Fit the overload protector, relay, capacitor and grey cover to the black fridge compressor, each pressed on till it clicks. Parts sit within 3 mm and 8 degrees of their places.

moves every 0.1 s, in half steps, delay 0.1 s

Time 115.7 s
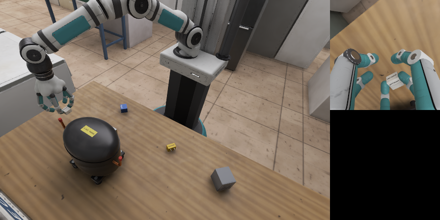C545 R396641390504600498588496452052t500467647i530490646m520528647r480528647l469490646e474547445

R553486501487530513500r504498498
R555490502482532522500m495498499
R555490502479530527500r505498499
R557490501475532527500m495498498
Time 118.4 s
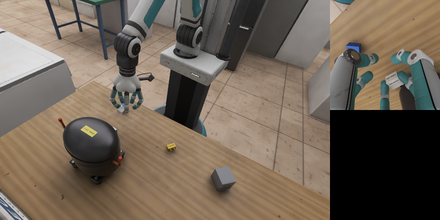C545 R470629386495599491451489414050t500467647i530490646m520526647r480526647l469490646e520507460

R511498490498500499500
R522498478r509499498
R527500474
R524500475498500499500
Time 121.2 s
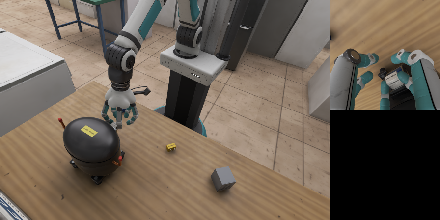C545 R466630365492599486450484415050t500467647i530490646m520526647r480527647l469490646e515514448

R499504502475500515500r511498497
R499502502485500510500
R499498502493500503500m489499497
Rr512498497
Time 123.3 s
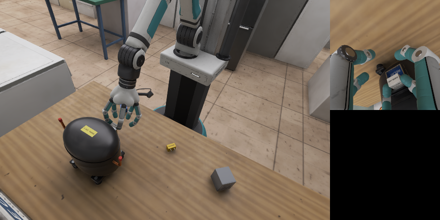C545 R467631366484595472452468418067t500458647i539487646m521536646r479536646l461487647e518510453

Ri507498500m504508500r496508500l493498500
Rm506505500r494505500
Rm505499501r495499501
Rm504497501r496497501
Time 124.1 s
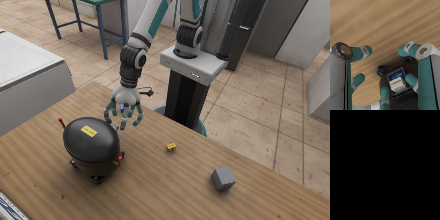C545 R468633369483595472461468414086t500449647i548485646m530541647r470541647l452484647e519510455

R517506531507448516500t500498500i501499500m501501500r499501500l498500500
R518504517509446517500t500496500i504499500m503504500r497504500l496499500
R513502505509450517500t500499500i502499500m501501500r499501500l499499500
R503502495506468510500t500496500i505499500m503504500r497503500l496498500
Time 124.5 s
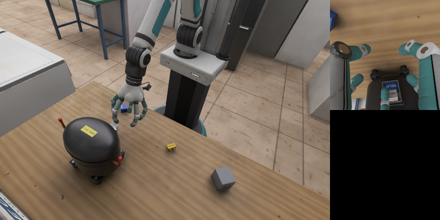C545 R471635374483594471501470404092t500446647i551483646m531544647r468544647l449484647e520508458

R497500489t500499500i502500500m501501500r499501500l498499500
R494500487t500496500i504499500m503503500r497504500l495499500
R491500488t500493500i506498500m504505500r496507500l493498500
R490502485m504505500r493511500
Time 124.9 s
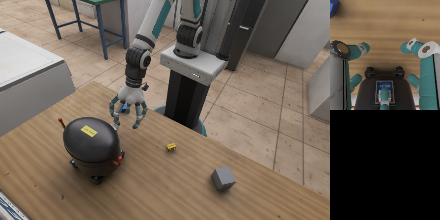C545 R471635372483594470511472405095t500443647i555483646m534546647r469541646l445482647e520509456

R488502481r491514500
R487502478i502499500r488517501
R485504477r485522501
R484506476r482526500
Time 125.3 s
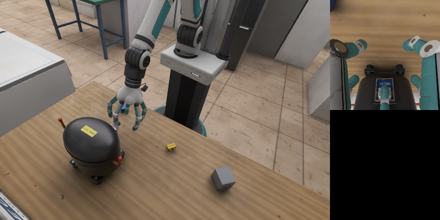C545 R470635371483594469511471405096t500438647i559481647m537550647r474535645l441481647e519509455

R484506476r479531500
R484508476r476536499
R484508476r473540498
R485508475r470544496
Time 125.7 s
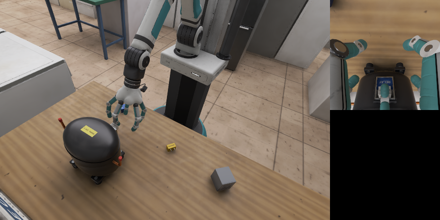C545 R469635370482593468511470405094t500438647i559481647m537550647r476532645l440481647e519510454

R485508475r467547494
R483508474r465551492
R481508473r463553490
Rr463554489
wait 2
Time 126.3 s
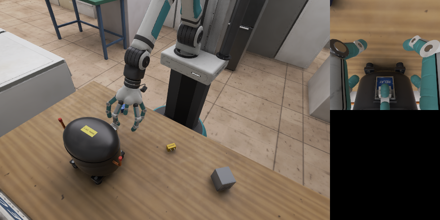C545 R469635370482593468511470405094t500437647i559481647m537550647r477532645l440481647e519510454

R494506490
R506502513507498497500
R517496538507492500500r465550489
R520490556505484503500t500502500i498500500m499499500r490515500l502500500
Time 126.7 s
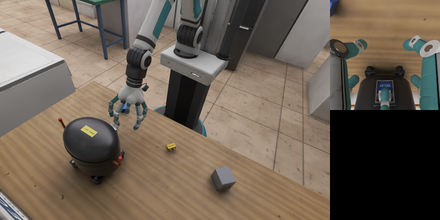C545 R472636374482593469513471405109t500437647i559481647m537550647r464550647l440481647e520509456

R500492556504462516500t500505500i495502500m497496500r504494501l505502500
R478504550509440528500t500509500i492503500m495493500r509486502l508503500
R466510542513432533500t500510500i490503500m494491500r507489501l510503500
R463508539515430534500t500505500i495501500m497496500r505492500l505501500
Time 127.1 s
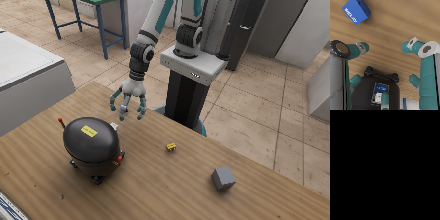C545 R470636384479592466548480414103t500444647i554483647m533546647r461554646l446483647e523505464

R463508539520430533500t500504500i495501500m497496500r506491500l505501500
R463508539524430530500t500504500i496501500m497497500r507490500l504501500
R463506534525436520500t500501500i499501500m499499500r502498500l501501500
R468506530528442512500t500502500i498501500m498498500r500501500l502501500
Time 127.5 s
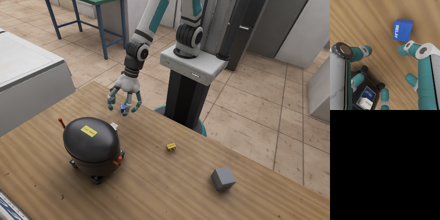C545 R462638392475591468586506450087t500450647i548484647m529541647r468544647l452484647e521505466

R470506527533442499500m499499500r501499500
R469504526541442482500r503496500
R468504523541444471500
R471506522537446469500r503496500
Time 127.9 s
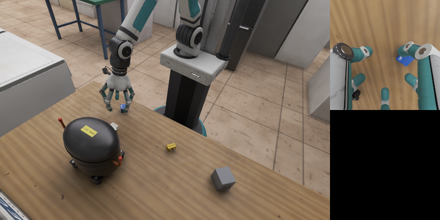C545 R455639398492599486600507494084t500451647i547485647m529540647r469543647l453485647e514508462

R475504522526452476500
R482502519514462485500
R490500513507476492500
R497500505501490498500
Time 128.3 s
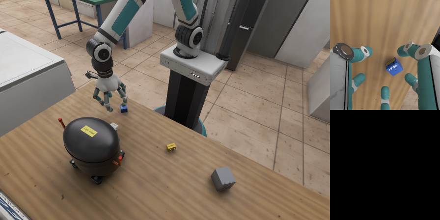C545 R451640402510599503596490526082t500452647i547485647m529540647r471540647l453485647e504514456

R501500503
R501500503500500500500
hold
hold
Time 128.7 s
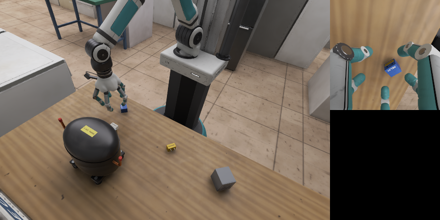C545 R451641403510599504595489529082t500452647i547485647m529540647r471540647l453485647e503515455

R502508501
R502526501
R499538502
R499540502
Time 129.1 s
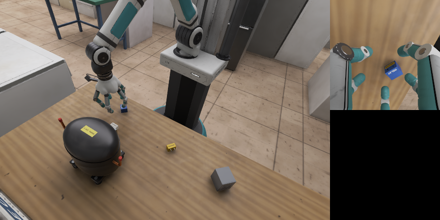C545 R451645402510599504595489528082t500452647i547485647m529540647r471540647l453485647e502516454

R499534502
R502530501497500501500
R502520501
R501508503
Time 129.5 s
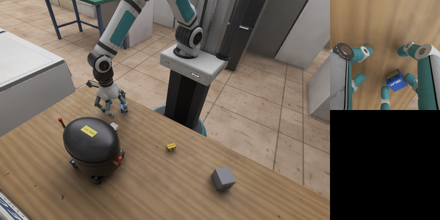C545 R451652402510599503595489529082t500452647i547485647m529540647r471540647l453485647e498520451

hold
Rt500501500
Rt500504500i496501500m498497500r502497500l504501500
Rt500508500i493502500m496494500r504494500l507502500
Rt500506500i490503500m494491500r506492500l510503500
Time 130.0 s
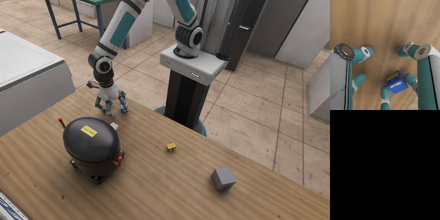C545 R451653402510599503595490529075t500456647i543486647m527537647r473537647l456486647e498520451

Rt500506500i495502500m497495500r503496500l505502500
Rt500504500i495502500m497496500r503496500l505502500
Rt500503499i497501499m497497499r502497499l503501499
Rt500505498i493502497m495494497r505494497l507502497
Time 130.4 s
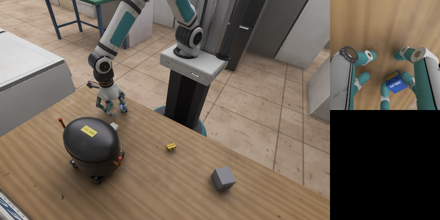C545 R451653402510599503595490529063t500462647i537488647m524532647r476532647l463488647e498520451

Rt500501500i499500500m498499500r502498500l501500500
R501488503t500499501
R501474503r502501501
R501462503m497500500r503500500
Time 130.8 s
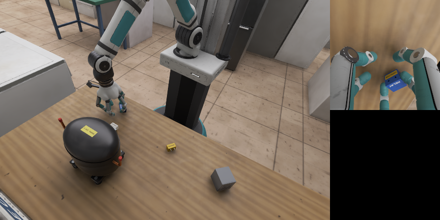C545 R451651402510599503595490529060t500463647i535488646m524530647r476530647l465488646e499519451

R500456500
R500456500r504500500
R501462503m496500499
R501474503r504499500
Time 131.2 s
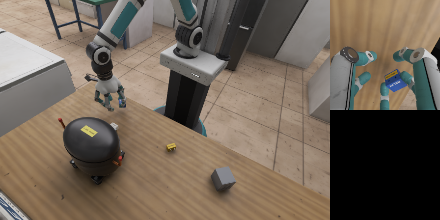C545 R451642402510599503595490529061t500462647i535488646m524531647r477531647l465488647e502516454

Rr504499499
hold
Rm495499499
Rr505499499
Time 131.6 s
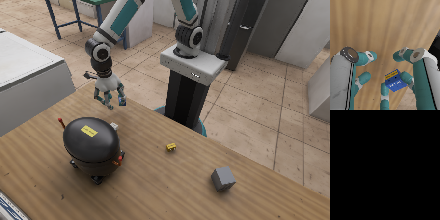C545 R451640402510599503595490529061t500462647i535488646m523531647r477531647l465488647e503515455

R503498499499510502500
R509496493499524506500
R514494488489538514500m494499499
R519494483476548525500
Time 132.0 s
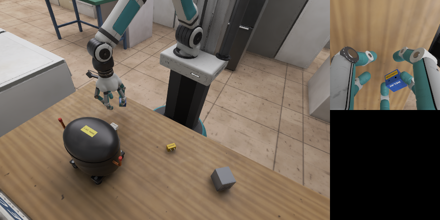C545 R452640401507600500598493517061t500462647i535488646m523531647r477531647l465488647e504514456

R521494484466554531500r505498498
R523496485458554531500m494499499r506498498
R523496481460558520500
R523494477464562506500
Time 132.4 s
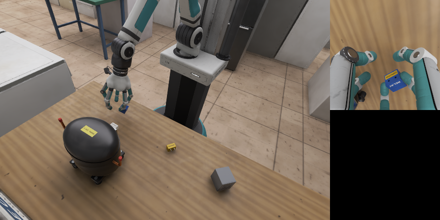C545 R456639396481595477596513475060t500462647i535488646m523531647r477530646l465488647e515507463

R523494474467564492500m493499499
R524494472472568481500
R524494472474570473500r506500499
R526494471476570470500
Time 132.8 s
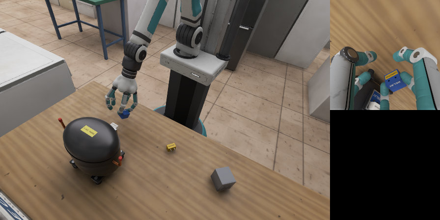C545 R460638390473591467572496430060t500462647i535488646m523531647r477530646l465488647e520506464

R525492470478570471500m493498498
R525492470478568471500m492498498r507500499
R524494472483566469500
R523494474496564467500
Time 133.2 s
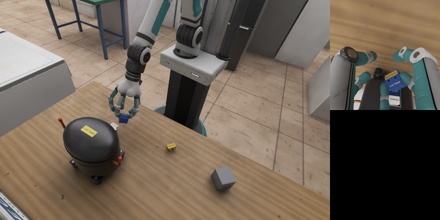C545 R466637383476591466524471407060t500462647i535488646m523530647r477530647l465488647e521506463

R520492475505562464500
R520492475510564467500
R517494471509562473500m492499498
R509496468503550483500r508499499
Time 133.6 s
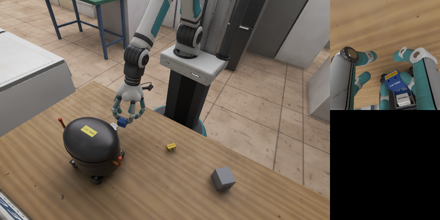C545 R471636376486597481466477409060t500462647i535488646m523530647r477530647l465488647e519509455

R498496468498534492500
R488496470497516498500
R485498475
R491498488500500500500m492499498r509499498
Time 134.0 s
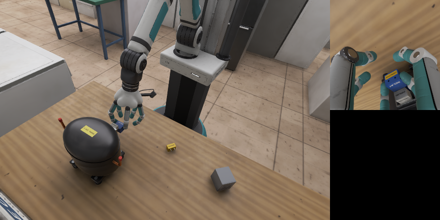C545 R470636370487598482451478416060t500462647i535488646m522530646r477531647l465488647e518511451

Rm492500499
hold
Rm491500499
hold
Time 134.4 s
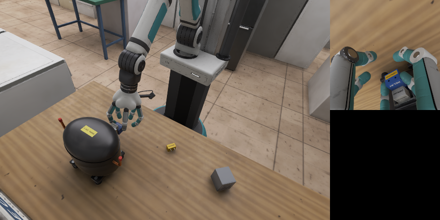C545 R469636369487598483451478416060t500462647i535488646m523530647r477531647l465488647e517512450

R499498502
R495496501500502500500r509499497
R493496500500504500500
R496498500
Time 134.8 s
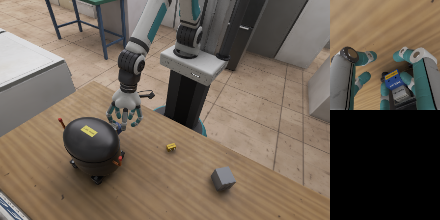C545 R469635368487598483450478416060t500462647i535488646m523531647r477531646l465488647e517512450

R498498496500500500500m490498498
R496498495r509499498
R494498494497500501500
R494500494492500505500m490498497
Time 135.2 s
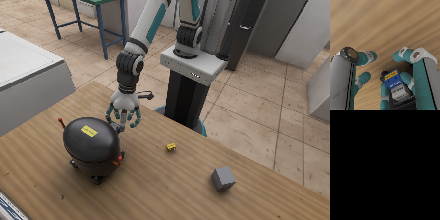C545 R468636367487598483450479416060t500462647i535488646m523531647r477530646l465488647e516513449

R496502495488500509500r510499499
R498502499486500508500
R499500502487500506500
hold
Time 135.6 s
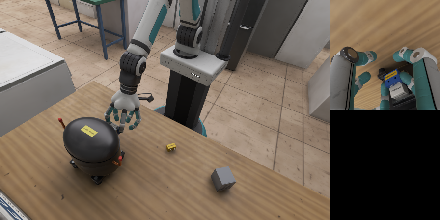C545 R467636366482595475451469419060t500462647i535488646m522530646r477531647l465488647e517512450

R499498502m490499498
hold
Rr511498497
Rt500499500i501500500m491500498r511499497l499500500
